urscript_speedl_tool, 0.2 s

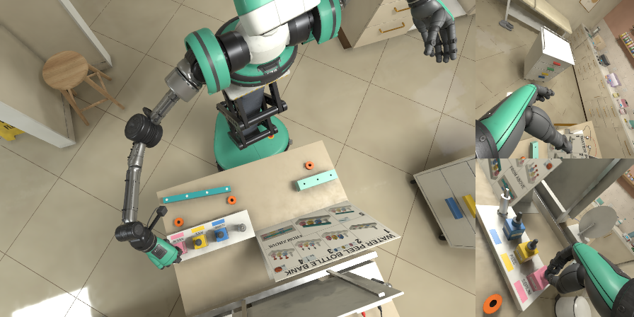R -226 967 -66, 0 100 -2, 74 -2 -67, 3, tips 15 37 124, 24 54 125, 6 56 125, -10 43 58, -22 41 52. L 521 566 440, 4 34 -94, -88 -44 -19, 96, tips 15 12 123, 21 -106 124, 4 -106 125, -13 -107 122, -28 -104 102. Base. Camera 1110, 0 96 27, 100 0 0

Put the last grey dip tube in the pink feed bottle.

speedl(in_tool([0.000, 0.001, 0.030, 0.00, 0.00, 0.00]), a=5) # right
rq_move(255) # right
set_thumb([0.001, 0.000, -0.001]) # right
set_index([0.000, 0.000, 0.000]) # right
set_middle([0.000, -0.005, -0.002]) # right
set_ring([0.000, 0.000, 0.000]) # right
set_little([-0.002, 0.000, 0.007]) # right
speedl(in_tool([0.000, 0.000, 0.000, 0.00, 0.00, 0.00]), a=5) # left
rq_move(0) # left
set_thumb([0.000, 0.000, 0.000]) # left
set_index([0.000, 0.000, 0.000]) # left
set_middle([0.000, 0.000, 0.000]) # left
set_ring([0.000, 0.000, 0.000]) # left
set_little([0.000, 0.000, 0.000]) # left
set_base([0.000, 0.000, 0.00])
